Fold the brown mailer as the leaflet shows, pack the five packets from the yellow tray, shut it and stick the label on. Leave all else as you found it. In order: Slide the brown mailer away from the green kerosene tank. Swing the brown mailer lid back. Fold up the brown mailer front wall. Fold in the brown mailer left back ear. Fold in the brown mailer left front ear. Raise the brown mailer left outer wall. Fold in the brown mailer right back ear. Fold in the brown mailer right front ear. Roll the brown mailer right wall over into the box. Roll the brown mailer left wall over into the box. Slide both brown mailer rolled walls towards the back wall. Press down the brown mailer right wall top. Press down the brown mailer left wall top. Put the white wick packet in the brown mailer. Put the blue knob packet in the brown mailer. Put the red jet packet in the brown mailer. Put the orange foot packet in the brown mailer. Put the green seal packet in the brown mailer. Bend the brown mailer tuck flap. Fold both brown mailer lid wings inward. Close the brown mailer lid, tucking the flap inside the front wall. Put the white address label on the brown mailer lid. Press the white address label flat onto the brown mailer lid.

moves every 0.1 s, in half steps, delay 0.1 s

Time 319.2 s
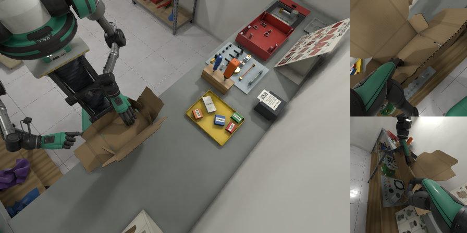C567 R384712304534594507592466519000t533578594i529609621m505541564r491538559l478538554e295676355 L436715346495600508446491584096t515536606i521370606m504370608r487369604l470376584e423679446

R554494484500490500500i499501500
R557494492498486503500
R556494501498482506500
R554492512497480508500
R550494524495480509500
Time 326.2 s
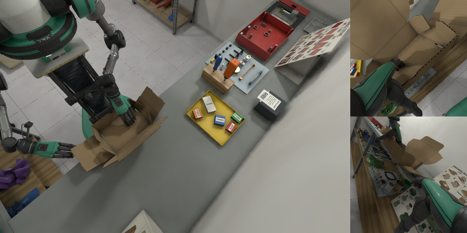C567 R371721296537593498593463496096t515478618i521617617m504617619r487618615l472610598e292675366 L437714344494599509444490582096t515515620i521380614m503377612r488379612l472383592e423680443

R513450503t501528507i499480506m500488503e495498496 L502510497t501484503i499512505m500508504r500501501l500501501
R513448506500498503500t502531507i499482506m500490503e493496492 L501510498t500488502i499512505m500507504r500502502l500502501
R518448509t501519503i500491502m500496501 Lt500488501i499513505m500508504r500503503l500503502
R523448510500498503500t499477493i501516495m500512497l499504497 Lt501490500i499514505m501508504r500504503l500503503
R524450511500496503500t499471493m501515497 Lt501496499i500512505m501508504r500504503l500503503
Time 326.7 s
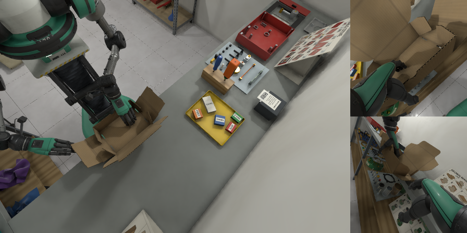C567 R375707297535594498593465496077t517508625i520596624m503604622r487615616l473610598e290674365 L438713343494599508444490583091t516490626i521387618m503383616r488382615l472386595e424680442

R525456510500490503500m501515496l499503498 Lt500504499i500509504m500507504r500505503l500504503
R527462508500484500500m501509497 Lt499514498i500504503m500504504l500504503
R520474503500484500500i500504499m500501500 Lt499518498i500502502r500504502l500503502
R512488501m500496501 L498516506509500505500t499519496i500498500m500500502r500494496l500494496
Rm500495502 Lt499524492i501491496m500497500
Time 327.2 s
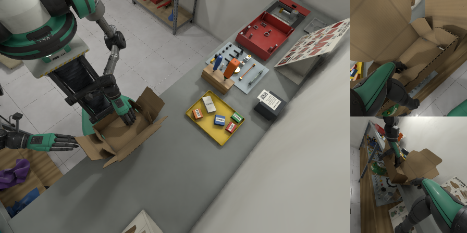C567 R380698299534594502594466505096t516479618i521614619m504620619r487615616l471613596e290674358 L438712342495600508444490582096t515503624i520390620m504384618r488388619l472391599e424680441

Ri500502499m500496501 Li501490495m501497500r500494496
Lm501497501
Lt501504498i500499499
Li500502501
R505502497
hold
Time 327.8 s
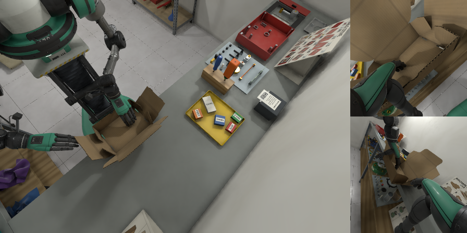C567 R380698300534594502594466505096t516479618i521615619m504615620r487615616l471613596e290674357 L438712343495600509444490582096t515524616i521382616m504382617r488381614l472385594e424680442

hold
R505498497500498500500i501499500l500499501 L500516500m500497501
R512492494500494500500t499505503i501493504m500494504r500495504l500494504 L501514498508498506500t500494504i500505504m500504504r500506504l500505504
R522486492500490500500t499511505i500488506m500488505r500489505l501490507 L504512495t500489507i500511507m500510507r500512507l500510508
R524484496500488500500t500513506i500490505m500488505r500488504l501491506 L505512494508498506500t500489506i500512507m500510507r500512506l500511508
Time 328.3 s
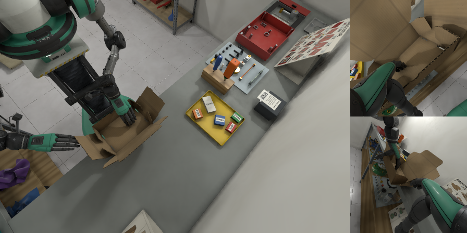C567 R383696299534594503594466509096t515483621i521607623m504610623r487611620l472608600e292674354 L438712342495600508443490582096t515519620i521386620m504385619r488387618l472389598e424680441

R521482499500490500500t500512504i500491502m500488502r500488502l501491505 L504514495i500508504m500510506r500510504l500509506
R519484502500490500500t500507502i500497501m500494501l500497502 L504516498t500499500i500506502m500510504r500504501l500504503
R520484503500490500500i500498500m500497500 L504518498t500492502m500499500l500501501
R522486505502488501500t500502501l500499501 L504518498t500477504i500510502m500503500
R522486502500488503500t501513503i500494501m500497500 L504516498t501461504i499516503m500506501
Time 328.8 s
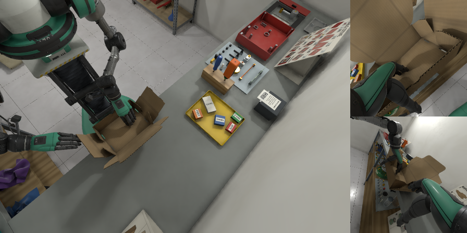C567 R388692300533594507592466518088t515495625i521597626m504599626r487599622l472601604e295674347 L440711340495600508443490582095t515506624i521400626m504392622r488395621l472398603e424680439

R523486503499488502500t501527503i500489502m500494500 L504516498t501462501i499517503m500507502
R523486503499488502500t501534501i500484502m500492500 L502516497t501476500i500515502m500508503r500501500
R525484507500486503500t501524499i500488501 L503516500t501492499i500511500m500508503r500507500l500504502
R529482505500482503500t500509498i500495499 L504516498t500501499i500504499m500506502r500509500l501506503
R536484506499480504500t499469497i500516497m500510499 Lt500507499i500500498m500503501
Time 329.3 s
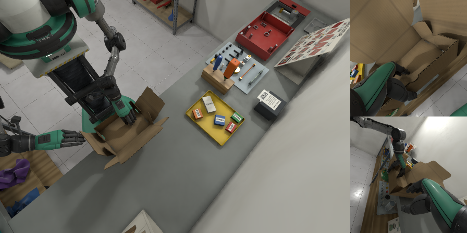C567 R393688301530595510590468529041t516529627i521581628m504589626r487599622l472599605e298674340 L440711340495600507443491582063t516482627i520409628m504400625r488400621l472399604e425680438

R541490509498478506500m500512499e541498461 Lt500510500i500498499m500499501
R541492512498478506500m500512499 Lt500506499i501501499m500502501r500503500l500504502
R543492514498478506500m500507499 Lt500504499i501500499r500505500l500505502
R544496512495480506500i500504499m500499500 Lt500503499i501499499m500501501
R543502511494482508500 Li500499500m500501501r500504500l500503501
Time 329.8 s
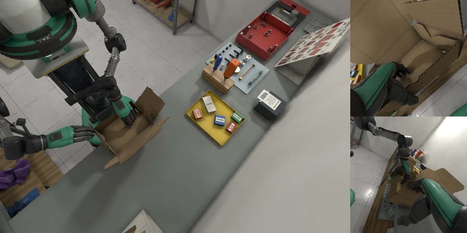C567 R403686305523596513584473547087t515497624i521596626m504602625r487599622l472599605e308673330 L441711339495600508443490582071t516493625i521411626m504403624r488408621l473407608e425680437

R540508511495482509500i501503499m500496500 Lt500501499i500499500m500501501r500503500l500502501
R540510511495482509500i501504499m500498500 Lt500508500i500493501m500495501r500488500l499490495
R537514509494486508500i500505499 Lt500512500i500488500
R533516506494488508500i500506499 Lt500508499i500491499m500501501r500494500l500495498
R529518502494490508500i499506499 Lt500507499i501486498m501496501r500497500l500495498
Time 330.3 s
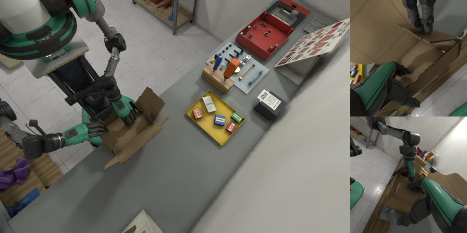C567 R412688307514598511578483561086t515496624i522596625m504598625r487599622l472599605e320670323 L440711339494599509443490582084t515504625i520409628m504401625r488399622l472402606e425680437

R527518498494494508500 Li501484496
Lm501496501
R507506498497500500500 Li500498500m500494501r500499500
Rm500500501 Li500503501m500493501
Ri499501500 Li500504501m500492501
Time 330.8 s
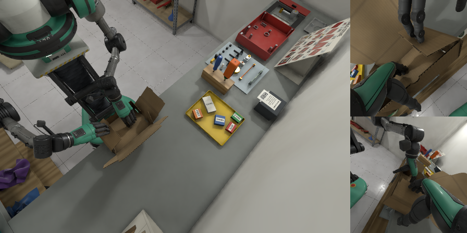C567 R415690307510599508575487565088t515496624i521600625m504598625r487599622l472599605e325669321 L441711339495599509443490582096t515509624i521394624m504402625r488398622l473400605e425680437

L500516503t500501500i499500500m500490501r500498500l499497498
Ri500499500 L493508512t500507497i500492497m500482499r500492498l499491495
Rm499501500 L484498520t500512494i500486493m500477495r500488495l500492495
R502504497500500503500i500498501 L480486525i500489494m500477493r500490495l501492495
Ri500498501m499502500 L479468524i500492495m500487493
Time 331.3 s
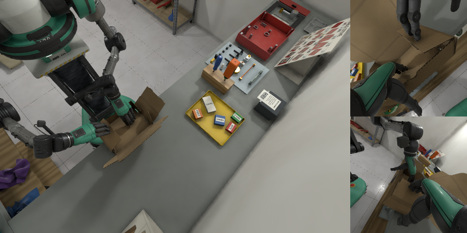C567 R416690307510599508575487565087t515496624i521600625m505597625r487599622l472599605e325669321 L438710342493599511443488581096t515518620i521391623m504383622r488388619l472394601e424680439

L485440519503504502500i500495497m500502499l500496497
Ri500498500m499502501 L492420514502506501500i500495497m500508502l499496497
L497408510502508501500i500496497m500508502
L500414510502508501500i500496497
L501444506502506501500i501496497
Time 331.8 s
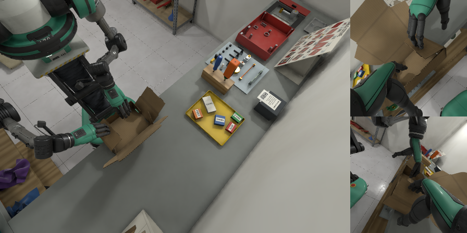C567 R416690307509599508575488565087t515496624i521598625m504598626r487599622l472599605e325669321 L435692346493599512447486583096t515521618i520389622m504384620r488385617l473389598e426679437

Li501496497
Rm499501500 Li501496497
Li500496497
L503498500500504497500t500498502i500503502m500503502r500502502l500508506
L517496498496524492500t500492505i500513504m500509505r500508505l500512508
Rm500501499 L531494496491546485500t500487506i500516503m500512505r500512505l500513508
